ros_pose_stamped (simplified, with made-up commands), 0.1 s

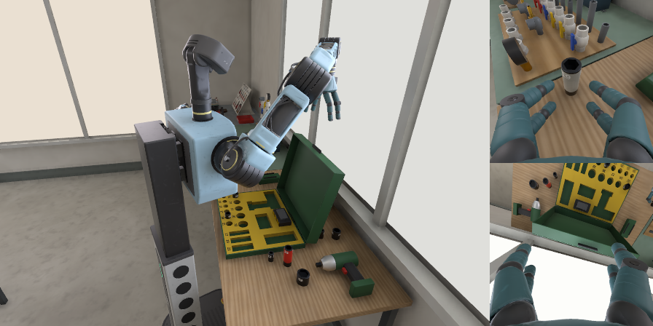R 491 -74 534, 0 0 -100, 0 100 0, 112, tips 19 -66 131, 19 66 131, -19 66 131, -19 -66 131. L 357 465 55, 59 54 -60, 67 -74 0, 49, tips 18 33 131, 19 -32 131, -19 -32 131, -19 32 131. Base. Camera -221 -790 812, 42 79 -45, 88 -48 -1
right_pose: {position: {x: 0.4908, y: -0.0737, z: 0.5336}, orientation: {x: 0.000, y: -1.000, z: 0.001, w: 0.001}}
right_gripper: {position: 0.1117}
right_thumb: {thumb_x: 0.0186, thumb_y: -0.0659, thumb_z: 0.1311}
right_index: {index_x: 0.0186, index_y: 0.0657, index_z: 0.1312}
right_middle: {middle_x: -0.0186, middle_y: 0.0657, middle_z: 0.1312}
right_ring: {ring_x: -0.0186, ring_y: -0.0657, ring_z: 0.1312}
left_pose: {position: {x: 0.3566, y: 0.4648, z: 0.0553}, orientation: {x: -0.834, y: -0.324, z: -0.417, w: 0.161}}
left_gripper: {position: 0.0488}
left_thumb: {thumb_x: 0.0184, thumb_y: 0.0330, thumb_z: 0.1311}
left_index: {index_x: 0.0186, index_y: -0.0320, index_z: 0.1309}
left_middle: {middle_x: -0.0186, middle_y: -0.0317, middle_z: 0.1309}
left_ring: {ring_x: -0.0186, ring_y: 0.0318, ring_z: 0.1309}
base: {forward: 0.0000, left: 0.0000, turn_left: 0.000}

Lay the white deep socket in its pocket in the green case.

right_pose: {position: {x: 0.4912, y: -0.0736, z: 0.5334}, orientation: {x: 0.000, y: -1.000, z: 0.000, w: 0.001}}
left_pose: {position: {x: 0.3712, y: 0.4808, z: 0.0353}, orientation: {x: -0.832, y: -0.324, z: -0.420, w: 0.161}}
left_gripper: {position: 0.0315}
left_thumb: {thumb_x: 0.0184, thumb_y: 0.0240, thumb_z: 0.1301}
left_index: {index_x: 0.0186, index_y: -0.0190, index_z: 0.1289}
left_middle: {middle_x: -0.0186, middle_y: -0.0187, middle_z: 0.1289}
left_ring: {ring_x: -0.0186, ring_y: 0.0188, ring_z: 0.1289}
base: {forward: 0.0001, left: 0.0000, turn_left: 0.000}
